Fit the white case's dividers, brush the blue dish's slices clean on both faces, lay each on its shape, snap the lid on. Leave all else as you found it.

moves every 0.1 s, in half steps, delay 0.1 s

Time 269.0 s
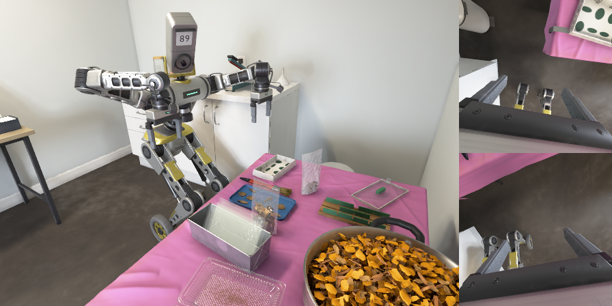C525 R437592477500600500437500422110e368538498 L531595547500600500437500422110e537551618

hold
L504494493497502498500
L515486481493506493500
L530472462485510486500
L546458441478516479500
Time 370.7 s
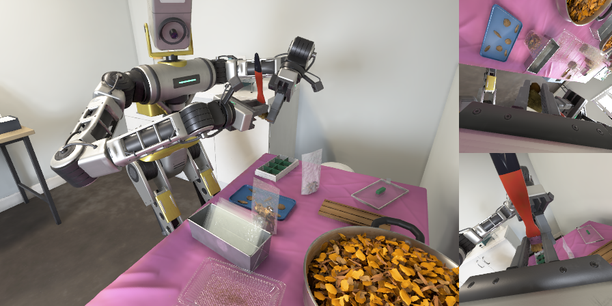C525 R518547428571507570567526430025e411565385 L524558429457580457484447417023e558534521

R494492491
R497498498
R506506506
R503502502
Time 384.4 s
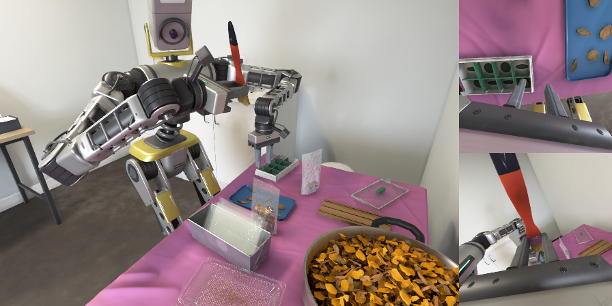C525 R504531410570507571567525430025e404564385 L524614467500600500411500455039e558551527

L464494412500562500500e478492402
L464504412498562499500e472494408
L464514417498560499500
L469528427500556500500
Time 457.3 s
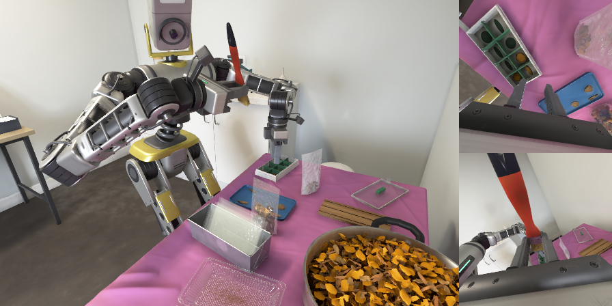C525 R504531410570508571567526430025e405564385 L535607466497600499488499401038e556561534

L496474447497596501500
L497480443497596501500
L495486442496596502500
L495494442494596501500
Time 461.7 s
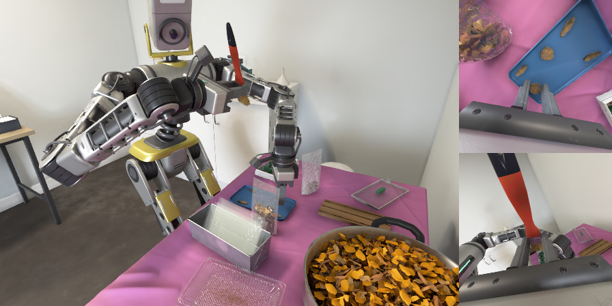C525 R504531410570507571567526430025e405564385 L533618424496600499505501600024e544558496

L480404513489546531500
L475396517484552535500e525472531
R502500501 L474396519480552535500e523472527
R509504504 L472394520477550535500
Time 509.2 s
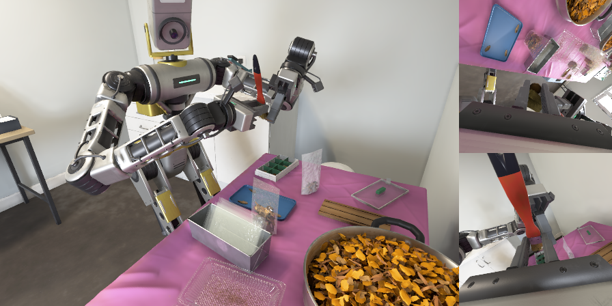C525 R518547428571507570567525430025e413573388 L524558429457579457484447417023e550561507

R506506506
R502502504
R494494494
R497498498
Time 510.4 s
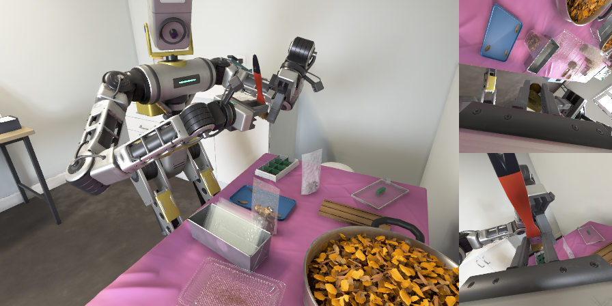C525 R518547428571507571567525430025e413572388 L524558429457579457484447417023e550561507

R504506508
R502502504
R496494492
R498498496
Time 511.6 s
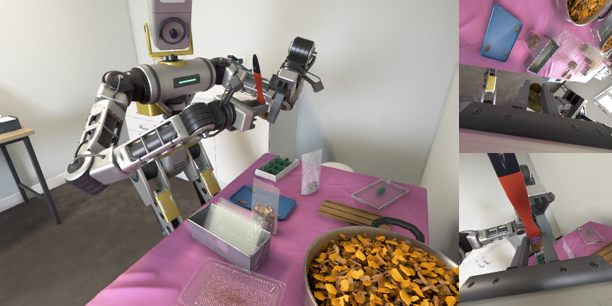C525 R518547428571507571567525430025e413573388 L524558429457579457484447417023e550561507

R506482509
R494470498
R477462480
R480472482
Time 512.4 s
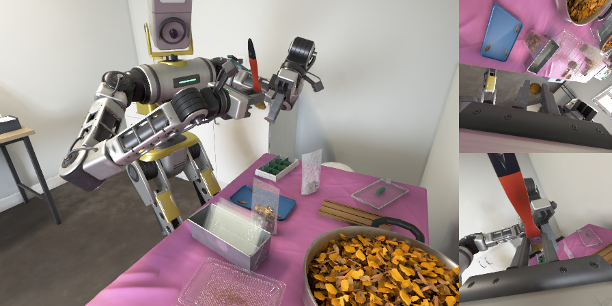C525 R515539425571507570567525430025e413569387 L524558429457579457484447417023e550561507

hold
R495504497508502491500 L500500500490508508500
R489510495518506483500 L498500499477516516500
R488512492520508480500 L499500497474518519500
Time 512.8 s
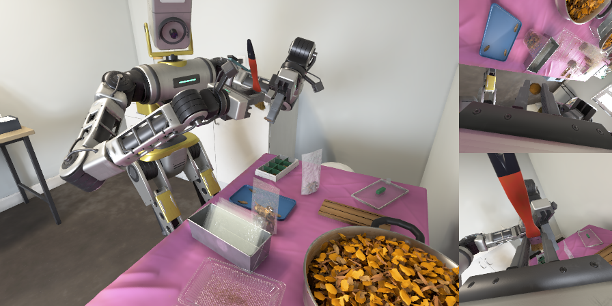C525 R514540425572501570567525431025e410574389 L524558429452575455483442421023e549564509

R488510492519508479500e476550530 L498498499474518519500
R490510493520508480500e480550535 L498498499472518517500
R490510493520508480500e487554542 L499500497470516516500
R488508492520506480500e493556548 L499500497468514515500
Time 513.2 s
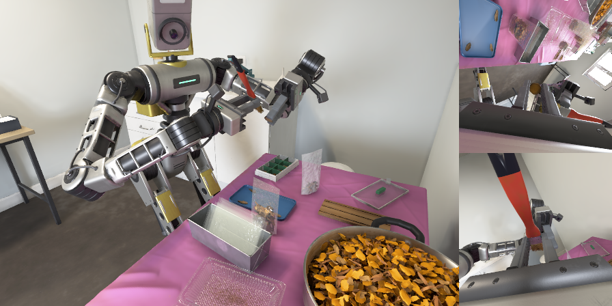C525 R512542423574479564567526430025e406586397 L524558428436557449482424438023e547572512

R492514490519506479500e498554551 L500500500470514514500
R513538484512504486500e515544543 L500498500482508510500
R534558481
R534540491 L500500500500500500500
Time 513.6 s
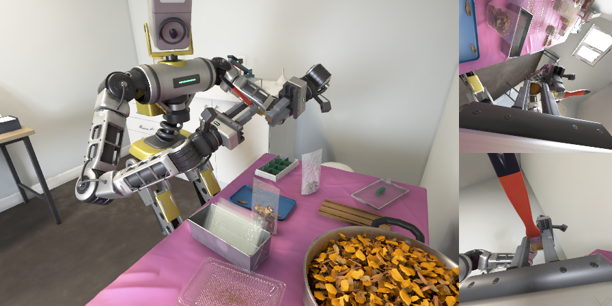C525 R513548421573463558568525431025e409595406 L524558428428542445485413453023e544577513

R524510506 L500500500
R516498515
R513498513
R507492504
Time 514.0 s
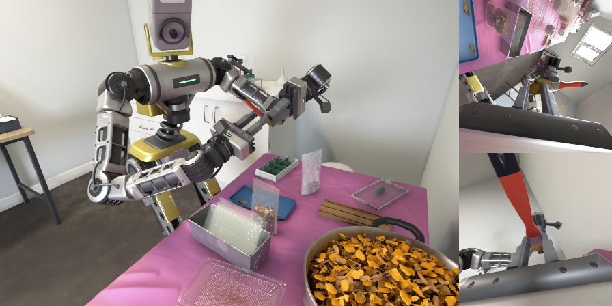C525 R518551422573464558568525431025e412596407 L524558428428542445485413453023e544577513

R501488496
R499498497
R502510504
R501502503
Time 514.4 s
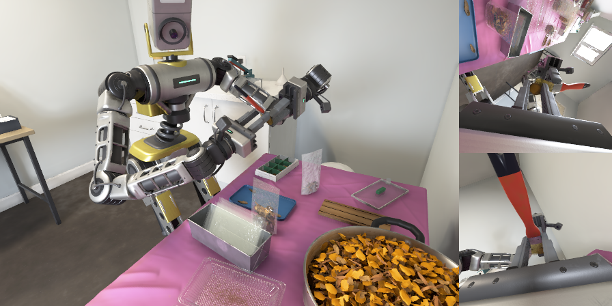C525 R519551422573464558567525430025e413596407 L524558428428542445485413453023e544577513

R498490496
R498496499
R502508504
R502502501
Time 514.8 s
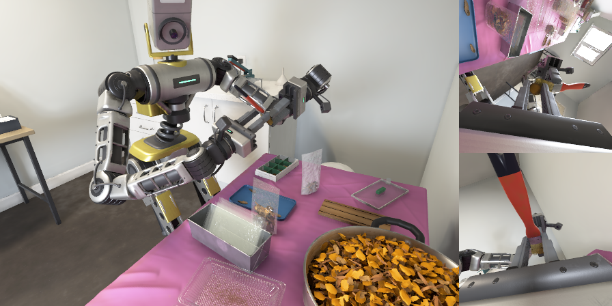C525 R518551422573464558567525431025e413596407 L524558428428542445485413453023e544577513

R498492496
R498498499
R502510504
R502502501
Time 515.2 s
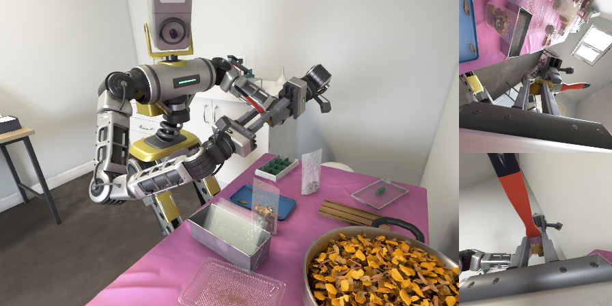C525 R518551422573464558567525431025e413596407 L524558428428542445485413453023e544577513

R498490496
R498496499
R501510506
R502504501e495498497
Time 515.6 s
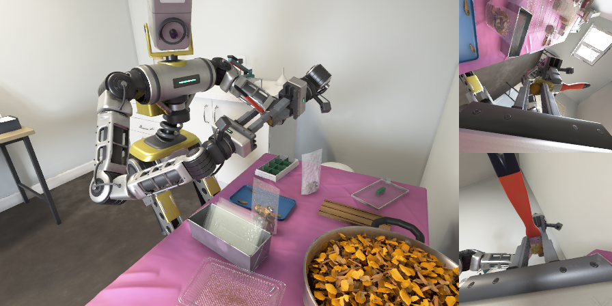C525 R518550422573464558567525431025e413596407 L524558428428542445485413453023e544577513

R499490494
R499496497
R501508506
R501504503
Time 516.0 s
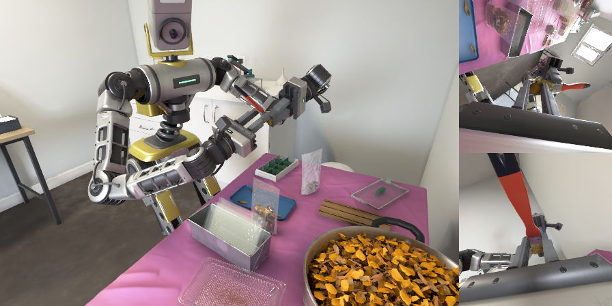C525 R518550422573464558567525431025e412596406 L524558428428542445485413453023e544577513

R499490494
R499496497
R501510506
R501504503
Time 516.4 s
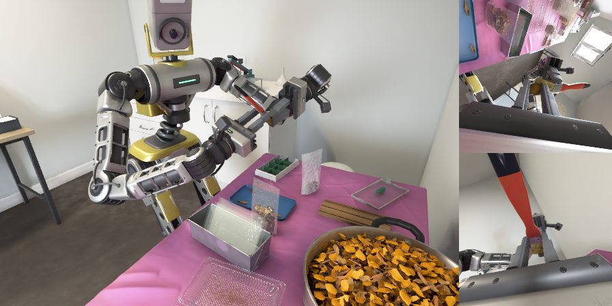C525 R518551422573464558567525431025e412596407 L524558428428542445485413453023e544577513

R499490494
R499496497
R501510506
R501504503
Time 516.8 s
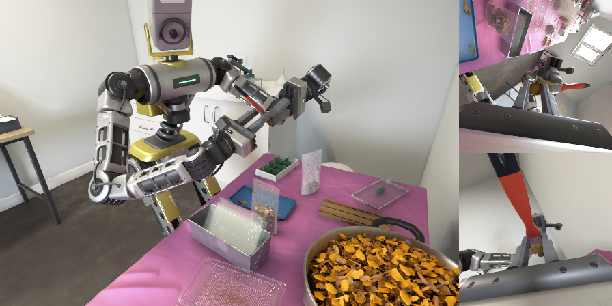C525 R518551422573464558567525431025e413596407 L524558428428542445485413453023e544577513

R499490494
R501496498
R503510507
R501504503
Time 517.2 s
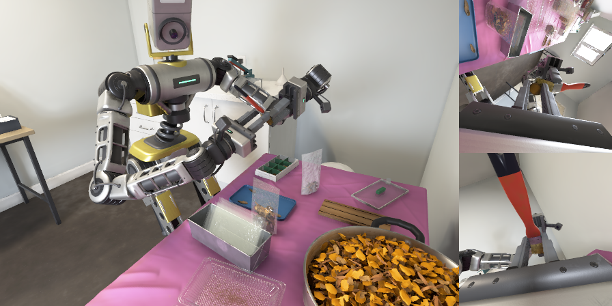C525 R519551422573464558567525431025e413596407 L524558428428542445485413453023e544577513

R499490494
R499496497
R501508506
R501502503
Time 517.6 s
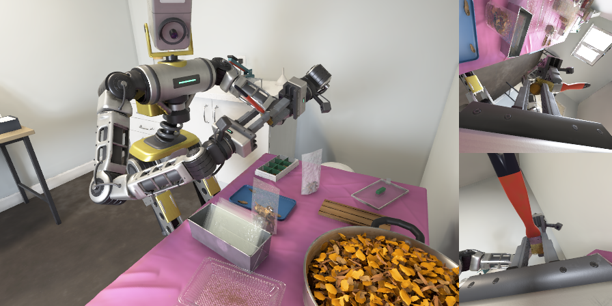C525 R519551422573464558567525431025e413596407 L524558428428542445485413453023e544577513

R498490496
R499498497
R502510504
R502504501
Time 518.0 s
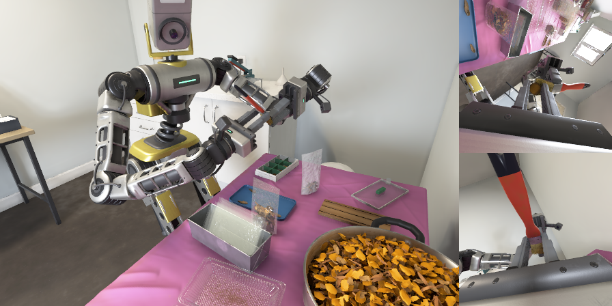C525 R518551422573464558567525431025e413596407 L524558428428542445485413453023e544577513

R498490496
R498496499
R501510506e496500499
R502504501
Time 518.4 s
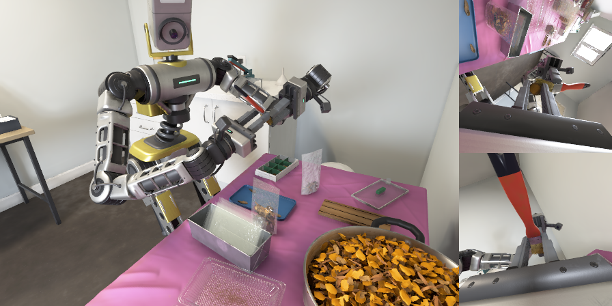C525 R518551422573464558567525431025e413596407 L524558428428542445485413453023e544577513

R499490494
R499496497
R501508506
R501502503
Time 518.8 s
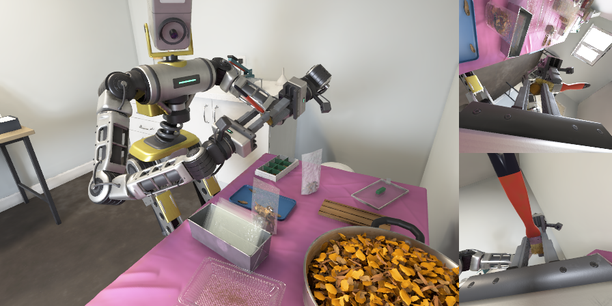C525 R518551422573464558567525431025e412596406 L524558428428542445485413453023e544577513

R497490493
R492498490
R484506492
R466480501
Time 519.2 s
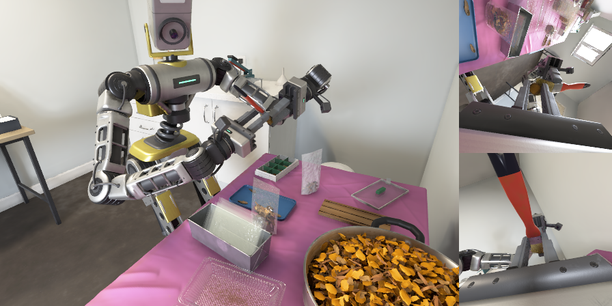C525 R517551421573464558567525431025e411596406 L524558428428542445485413453023e544577513

R452450511
R466460511
R489486505500500500500
R500500500
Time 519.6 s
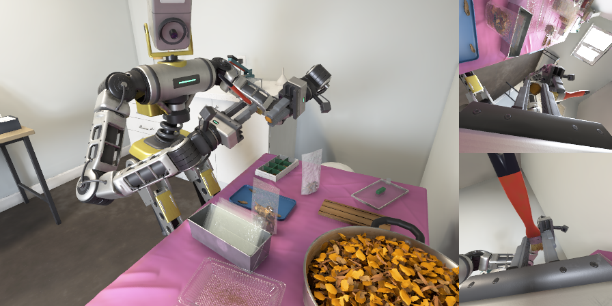C525 R510544422573464558567525430025e405593404 L523558428428542445485413453023e544577513

hold
hold
hold
hold
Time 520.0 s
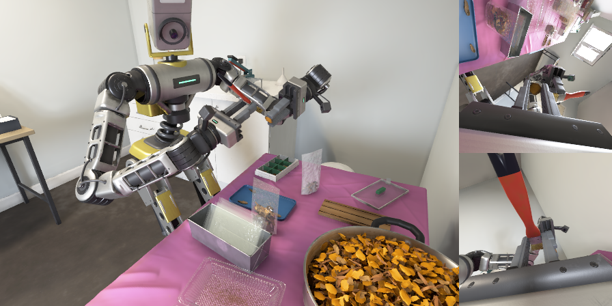C525 R510544422573464558567525430025e405593404 L524558428428542445485413453023e544577513

hold
hold
hold
hold
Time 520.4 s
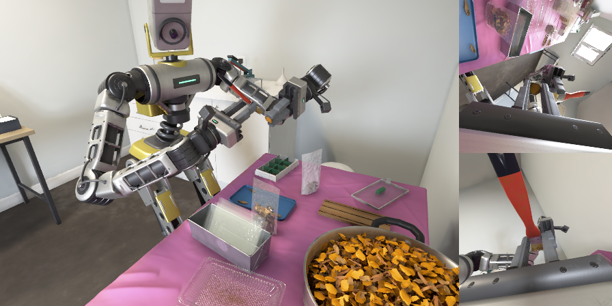C525 R510544422573464558567525430025e405593404 L524558428428542445485413453023e544577513

R497488493 L504508512503502495500
R495476485498500503500 L507520529507502490500
R491466477486494515500e492442447 L516536551511500483500
R487462472474490526500e489408426 L523552570515500477500
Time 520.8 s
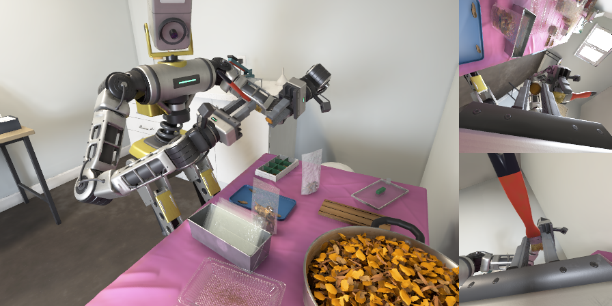C525 R509540420574467559567526430025e405588398 L525561432430548448480416450023e546578518

R481462464466488533500e491394427 L526560581519502472500
R478468461467488536500e500400442 L527560587520502470500
R480476468475492527500e505426463 L530562586521502471500
R487484480485494516500e506456480 L530562586521502471500e514482581
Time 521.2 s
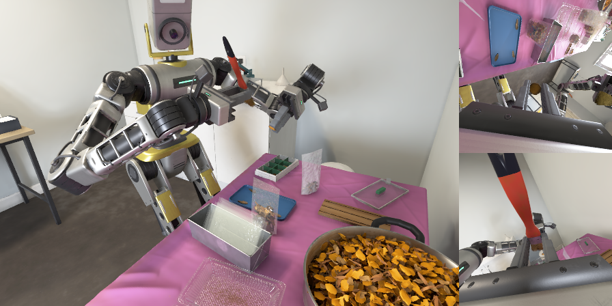C525 R505532412572500569567525430025e404567386 L531574450442569456463430440023e549578534

R495494489493496507500 L528562585521502471500e514470588
L528562585521504471500
R500500500500500500500 L529562584521504471500
R500500500 L531562585521502471500
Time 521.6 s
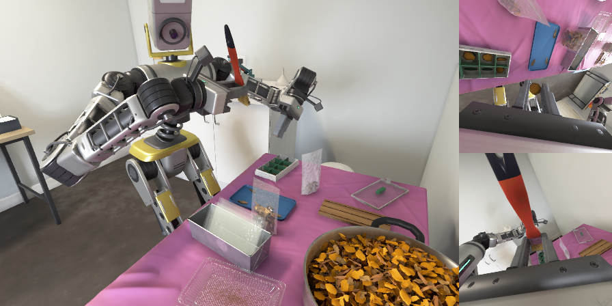C525 R504531410570507571567525431025e405565385 L537588469459586469448450431023e550573552

L530564586521502471500
L529566584521502471500
L528566581521502471500
L528568578520502473500
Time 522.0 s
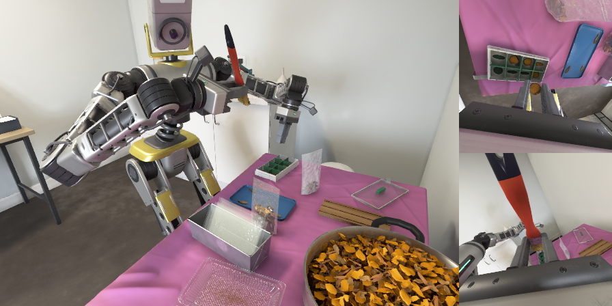C525 R504531410570507571567525430025e405565385 L544602488479597485438475425023e547569567

L526570570520502473500
L522568558519502474500
L513556535513502484500
L506540513505502492500
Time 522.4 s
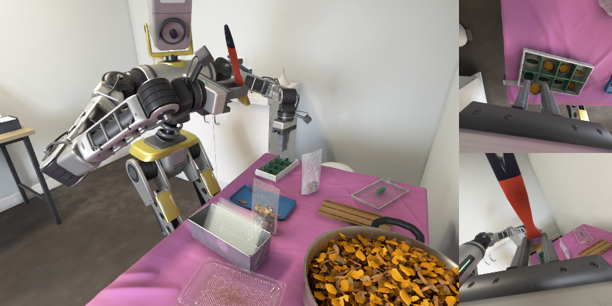C525 R504531410570507571567525430025e405565385 L549617502498600499435498424023e543566575

L501520503
L500506500
hold
hold
L500504500
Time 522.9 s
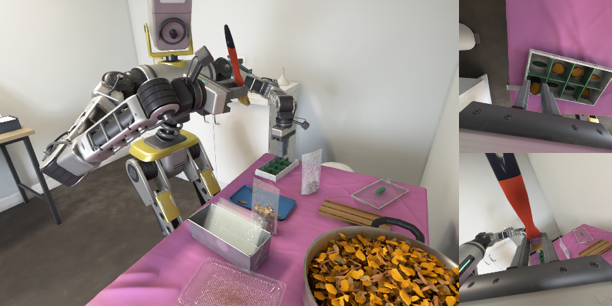C525 R504531410570507571567525430025e405565385 L549621503500600500434500425023e543567575

L500508500500498500500
L500510500
L500510500
hold
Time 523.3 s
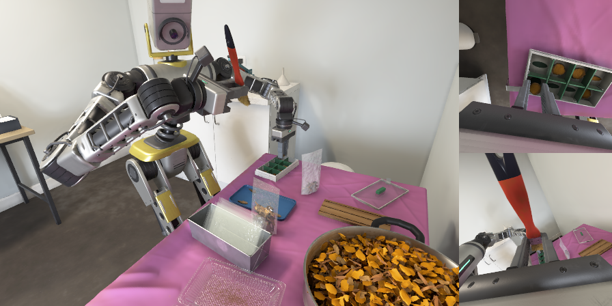C525 R504531410570507571567525430025e405565385 L549623503500600500435500424023e543568575

hold
hold
L500500500500500500509
hold
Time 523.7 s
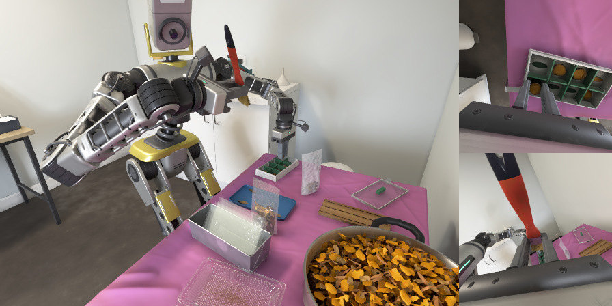C525 R504531410570507571567525430025e405565385 L549623503500600500435500424030e543568575

hold
hold
hold
hold
